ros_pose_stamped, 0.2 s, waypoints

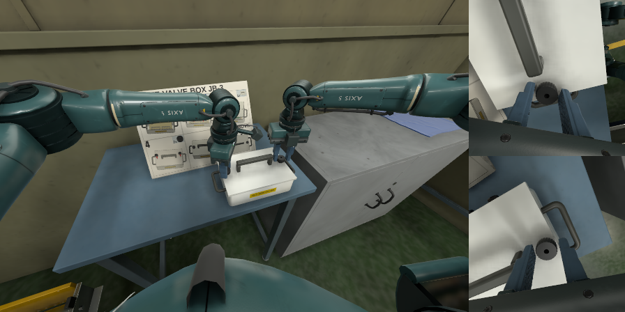R 487 -217 93, 0 0 -100, -7 -100 0, 33. L 453 -24 90, 1 1 -100, -95 32 0, 33. Base. Head -7 41. Camera 113 -10 445, 75 -9 -66, -12 -99 0
right_pose: {position: {x: 0.4873, y: -0.2168, z: 0.0931}, orientation: {x: -0.999, y: 0.034, z: 0.001, w: 0.001}}
right_gripper: {position: 0.0330}
left_pose: {position: {x: 0.4535, y: -0.0241, z: 0.0900}, orientation: {x: -0.581, y: 0.814, z: 0.002, w: 0.005}}
left_gripper: {position: 0.0334}
base: {forward: 0.0000, left: 0.0000, turn_left: 0.000}
head: {pan: -0.121, tilt: 0.720}

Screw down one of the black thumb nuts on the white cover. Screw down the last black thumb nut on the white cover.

right_pose: {position: {x: 0.4874, y: -0.2170, z: 0.0930}, orientation: {x: -0.977, y: -0.211, z: -0.001, w: 0.001}}
left_pose: {position: {x: 0.4535, y: -0.0239, z: 0.0900}, orientation: {x: -0.760, y: 0.649, z: 0.002, w: 0.003}}
base: {forward: 0.0002, left: 0.0000, turn_left: 0.000}
head: {pan: -0.123, tilt: 0.720}
